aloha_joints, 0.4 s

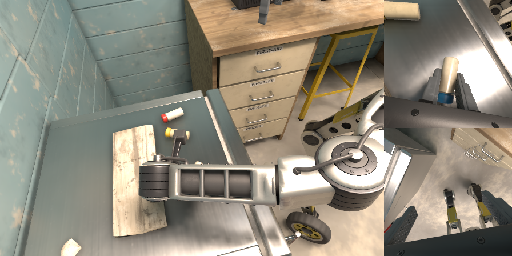R joints 111 0 -87 78 -70 97 -100, 397 73 1086, 0 0 -100, 0 -100 0, 110. L joints 54 77 -64 56 -61 90 -111, 387 522 867, 4 -54 -84, -100 -8 0, 24. Torso joints 390. Camera 205 742 1414, 38 -49 -78, -84 -53 -8
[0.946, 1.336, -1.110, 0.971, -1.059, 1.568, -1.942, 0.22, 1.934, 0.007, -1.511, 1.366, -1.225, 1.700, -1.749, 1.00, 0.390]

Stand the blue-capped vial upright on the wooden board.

[1.034, 1.391, -1.106, 1.148, -1.259, 1.560, -1.743, 0.00, 1.934, 0.007, -1.511, 1.366, -1.225, 1.700, -1.749, 1.00, 0.390]
